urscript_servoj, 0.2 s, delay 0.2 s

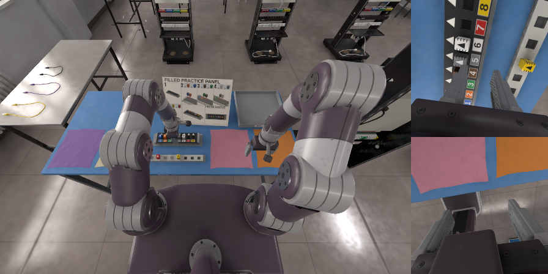R joints 13 9 30 124 0 17 -12, 318 -246 201, -1 0 -100, 0 -100 0, 94. L joints -2 45 27 86 -1 21 93, 471 174 79, 1 0 -100, -100 1 -1, 40. Torso joints 773. Base. Camera 11 0 854, 52 0 -85, 0 -100 0
servoj([0.2186, 0.1563, 0.5299, 2.1598, -0.0078, 0.3031, -0.2117]) # right
rq_move(0) # right
servoj([-0.0393, 0.7916, 0.4754, 1.4990, -0.0147, 0.3599, 1.6154]) # left
rq_move(147) # left
set_torso([0.773])
set_base([0.000, 0.000, 0.0000])

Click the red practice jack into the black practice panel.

servoj([0.2180, 0.1562, 0.5301, 2.1600, -0.0093, 0.3024, -0.2097]) # right
servoj([0.0916, 0.6973, 0.5507, 1.6382, -0.0199, 0.2490, 1.4901]) # left
set_base([0.000, 0.000, -0.0001])
